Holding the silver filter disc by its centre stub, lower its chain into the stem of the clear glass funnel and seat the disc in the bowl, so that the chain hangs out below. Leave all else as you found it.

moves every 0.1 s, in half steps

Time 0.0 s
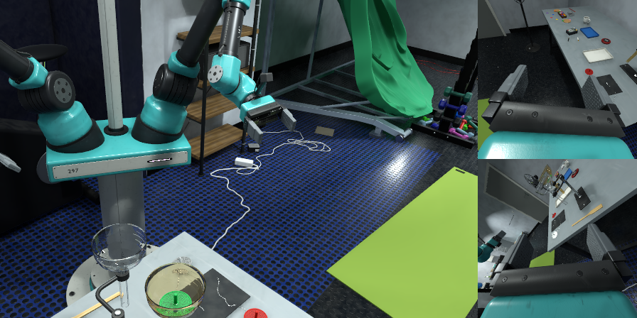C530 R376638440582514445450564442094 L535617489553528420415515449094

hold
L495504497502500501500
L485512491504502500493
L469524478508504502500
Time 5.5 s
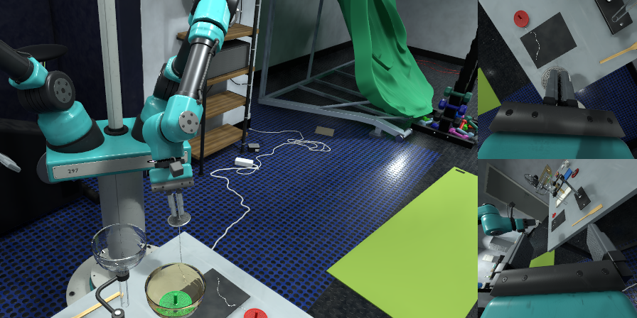C530 R376638440582514445450564442094 L476647439522583449403516483005

L492400479499496506500
L492400479499496506500
L490400478497498505500
L489398477497498505500
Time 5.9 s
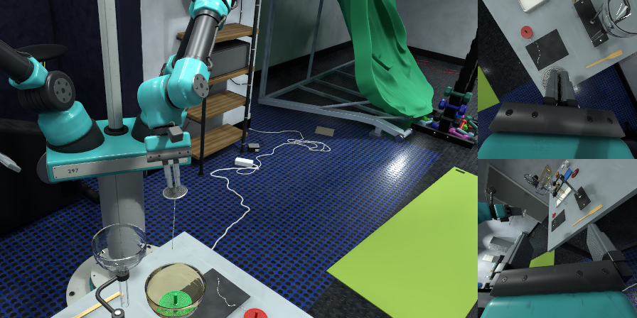C530 R376638440582514445450564442094 L475625434520583448403511480005

L491402476499496506500
L491400476499496506500
L490400475499496506500
L488400474499496506500
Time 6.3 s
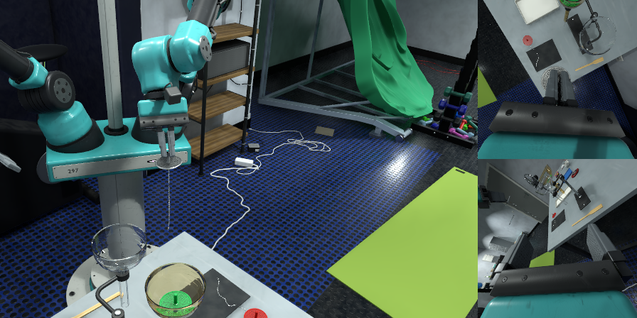C530 R376638440582514445449564442094 L472603429518584448403507477005

L488402469499496506500
L484408465
L479418457498498503500
L478434449498496503500
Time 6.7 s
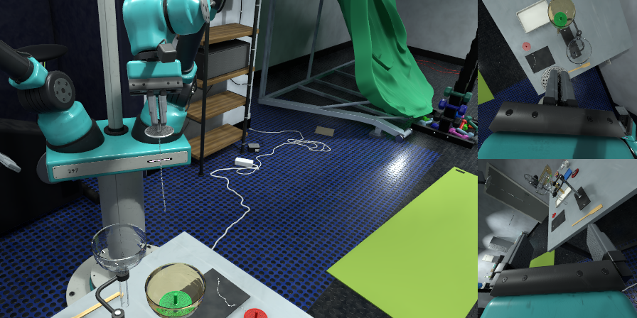C530 R376638440582514445449564442094 L470584422516584448403504475005

L472452438498496503500
L468470433498498503500
L469488432
L467498431499500502500
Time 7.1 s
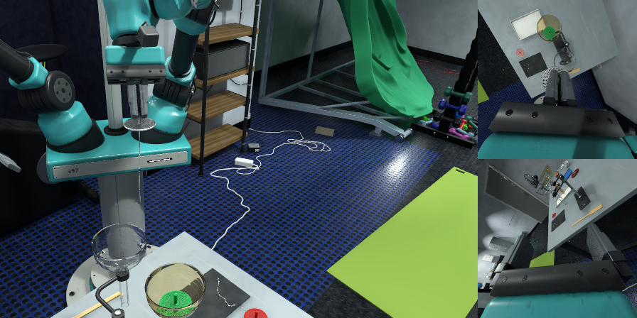C530 R377638440582514445449564442094 L463575407515584448404501474005

L470508437
L477516446
L483528459
L488536474
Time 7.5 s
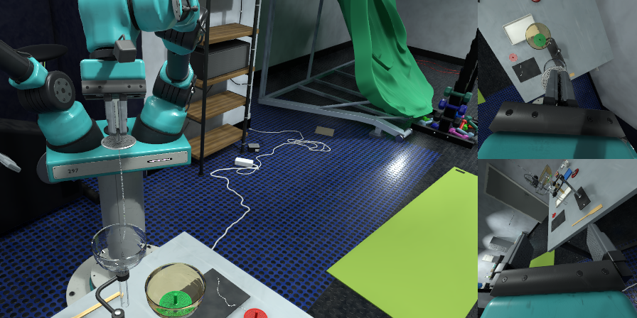C530 R376638440582514445449564442094 L458577396514584448404500474005

L492532486
L497524493
L499512497
hold
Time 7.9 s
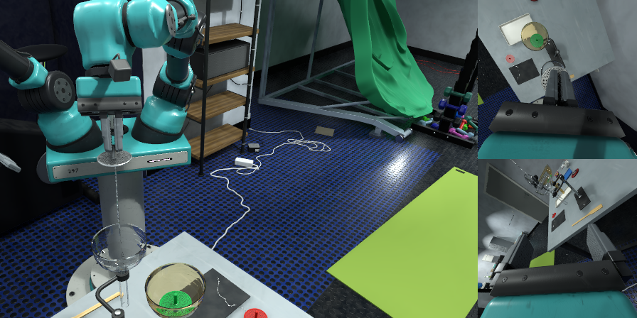C530 R376638440582514445450564442094 L456583393514584447404500473005

hold
hold
hold
hold
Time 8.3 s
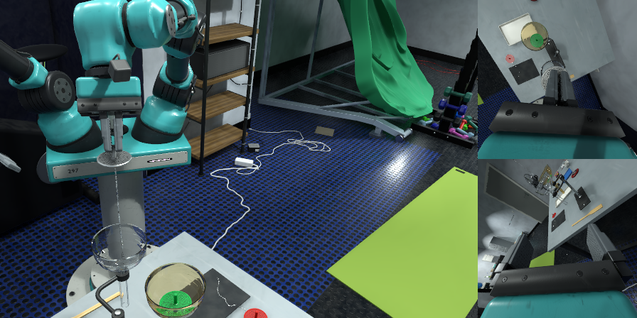C530 R376638440582514445450564442094 L456583393514584447404500474005

hold
hold
hold
hold
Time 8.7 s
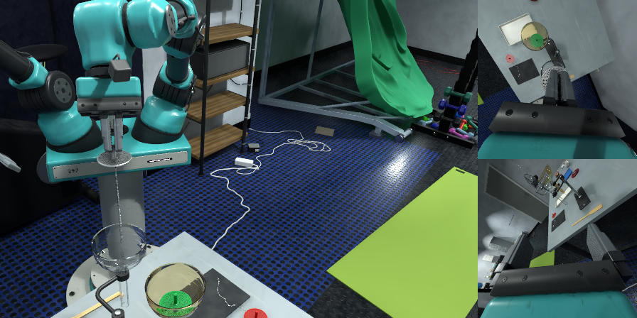C530 R376638440582514445450564442094 L456583393514584447404500474005

hold
hold
hold
hold
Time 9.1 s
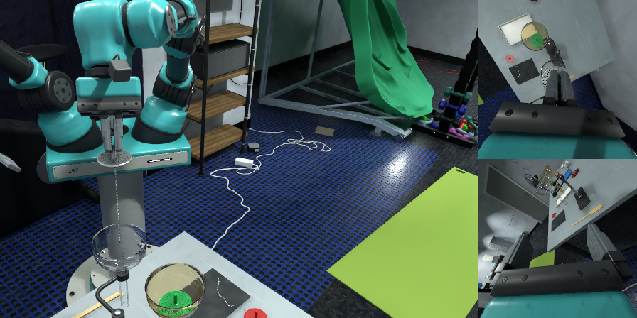C530 R376638440582514445450564442094 L456583393514584447404500474005

hold
hold
hold
hold
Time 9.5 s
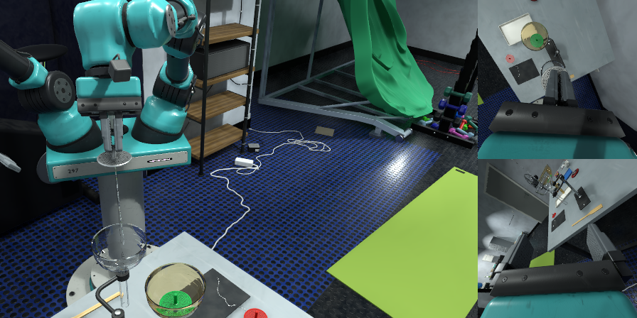C530 R376638440582514445450564442094 L456583393514584447404500474005

hold
hold
hold
hold
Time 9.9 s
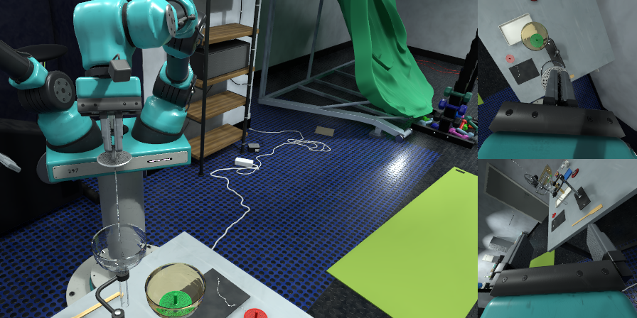C530 R376638440582514445450564442094 L456583393514584447404500474005

hold
hold
hold
hold
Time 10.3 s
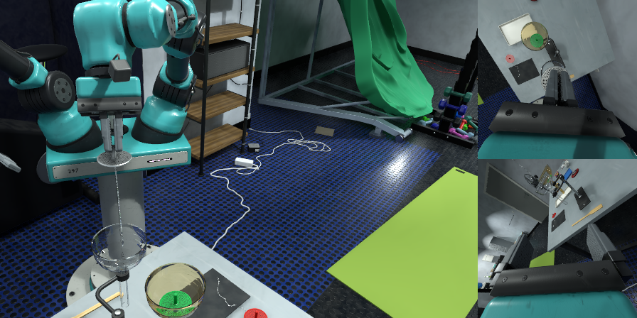C530 R376638440582514445450564442094 L456583393514584447404500474005

hold
hold
hold
hold
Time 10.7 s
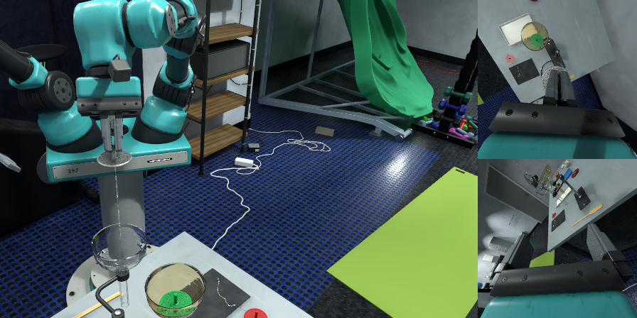C530 R376638440582514445450564442094 L456583393514584447404500474005

hold
hold
hold
hold
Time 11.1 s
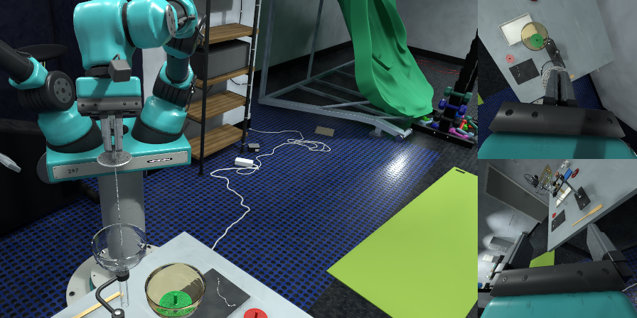C530 R376638440582514445450564442094 L456583393514584447404500474005

hold
hold
hold
hold
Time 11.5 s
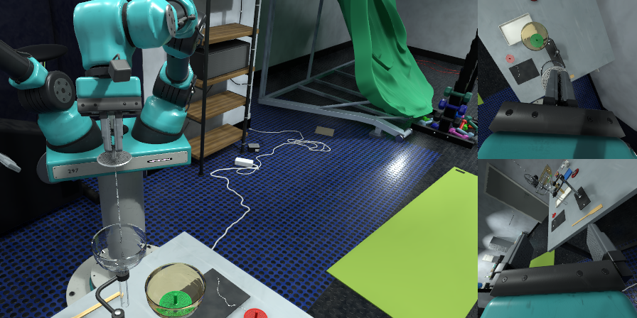C530 R376638440582514445450564442094 L456583393514584447404500474005

hold
hold
L500506500
L498514499
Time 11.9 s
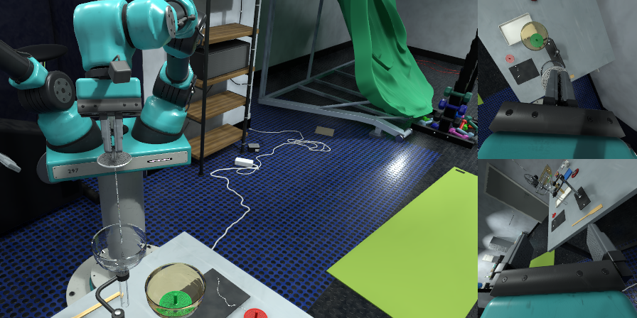C530 R376638440582514445450564442094 L456584393514584447404500473005

L498522499
L498528499
L498532499
L498536499
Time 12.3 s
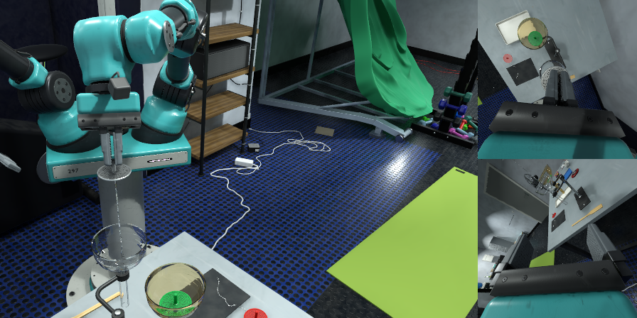C530 R376638440582514445450564442094 L456590393515584447404500473005

L498536499
L498538499
L497546501
L499554502502500501500
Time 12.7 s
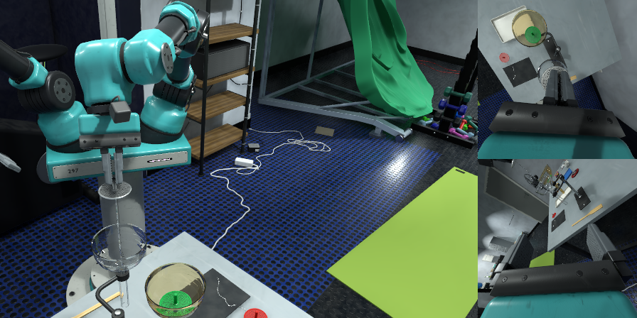C530 R376638440582514445450564442094 L455600393514584448404500473005

L500566500
L501582498504500500500
L500588500504500500500
L500588500504500500500
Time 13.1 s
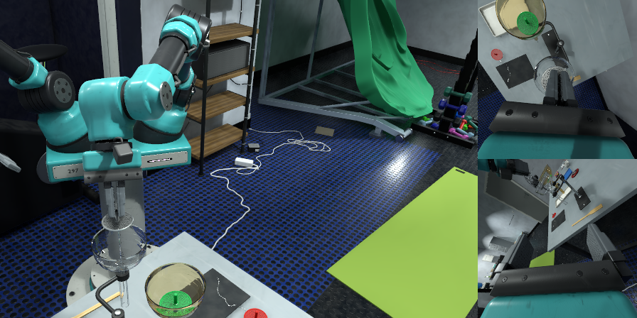C530 R376638440582514445450564442094 L456618393514585450404500473005

L500582500503500502500
L498576499503500502500
L500564500
L500550500
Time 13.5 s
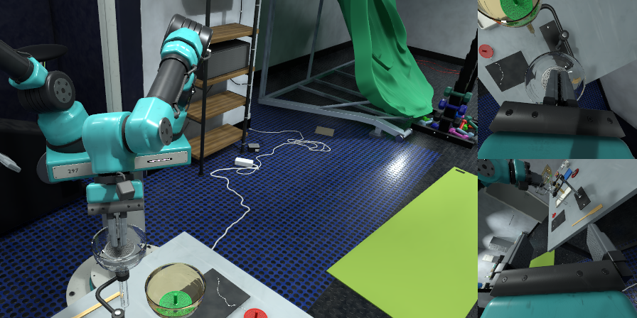C530 R376638440582514445450564442094 L456633393513586452404500473005

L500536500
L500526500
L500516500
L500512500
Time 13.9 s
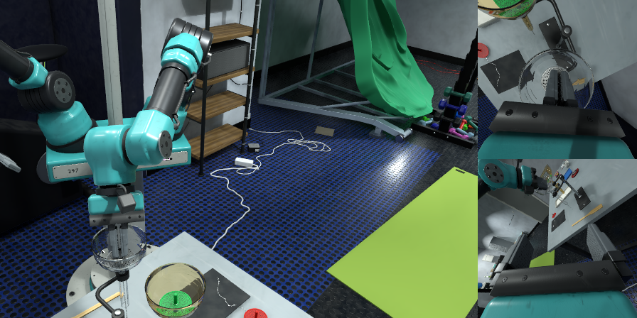C530 R376638440582514445450564442094 L456638393513586452404500473005

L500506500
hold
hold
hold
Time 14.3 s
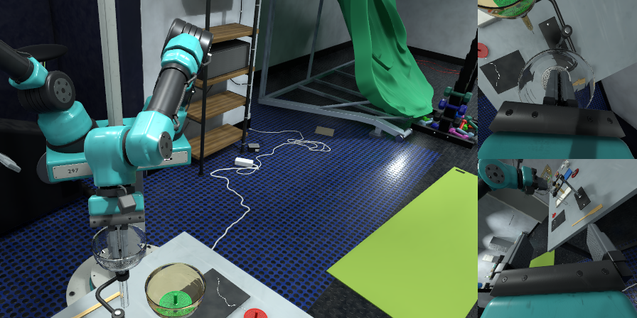C530 R376638440582514445450564442094 L456639393513586452404500473005

hold
hold
hold
hold
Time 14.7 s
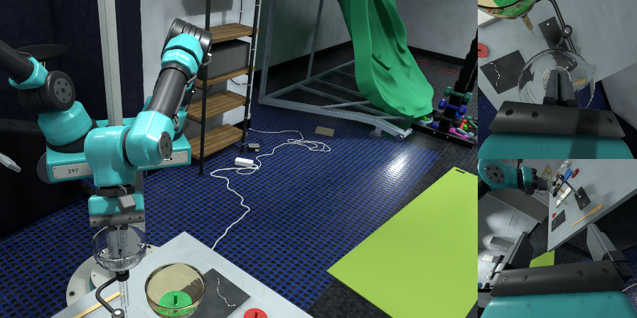C530 R376638440582514445450564442094 L456639393513586452404500473005

L500502500500500500516
hold
hold
hold
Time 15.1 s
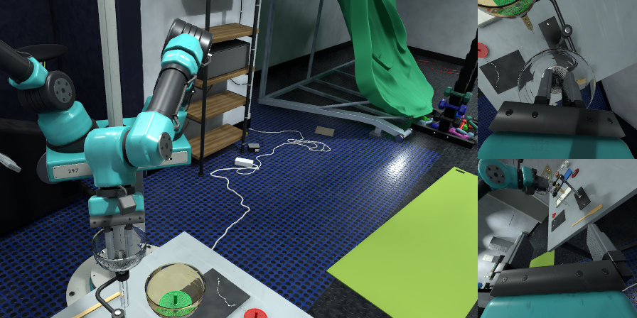C530 R376638440582514445450564442094 L456639393513586452404500473021

hold
L499490502
L498480503498500499500
L498458508497500498500
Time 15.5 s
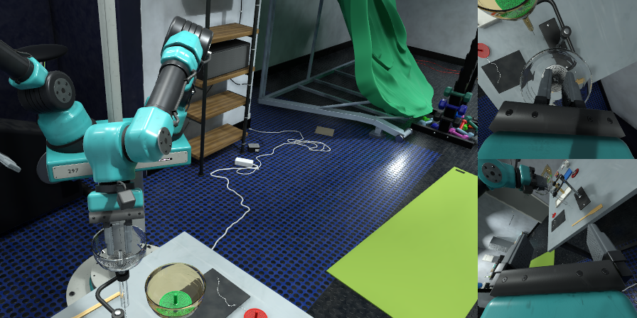C530 R376638440582514445450564442094 L455636393514586451404500473021

L497438512494500499514
L493422526492500498500
L490420539492500498529
L486426550494500499500
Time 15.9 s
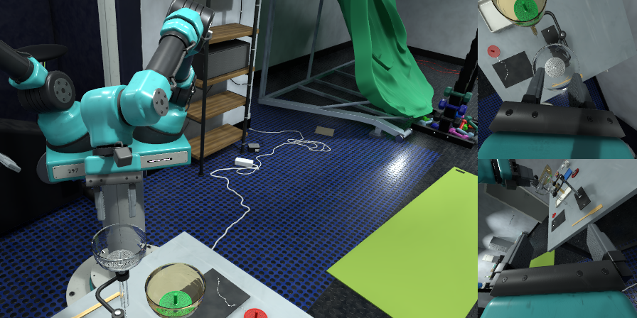C530 R376638440582514445450564442094 L454622399515583446404500473043

L486442553494500499517
L489464540
L493476526498500499500
L497490512
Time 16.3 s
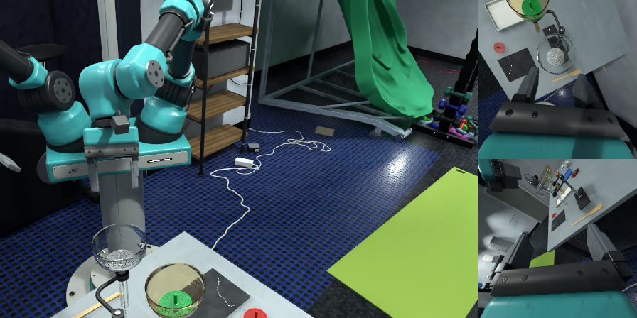C530 R376638440582514445450564442094 L451612408516581444404500473060

hold
hold
hold
hold
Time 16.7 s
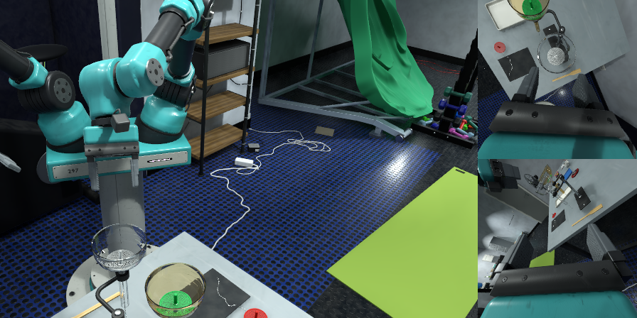C530 R376638440582514445450564442094 L451612408516581444404500473060

hold
L500500500
hold
hold
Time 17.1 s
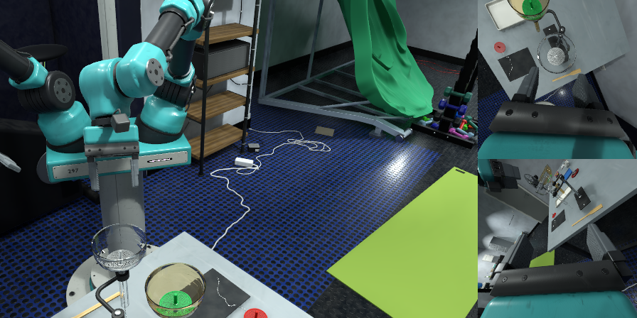C530 R376638440582514445450564442094 L451612408516581444404500473060

done
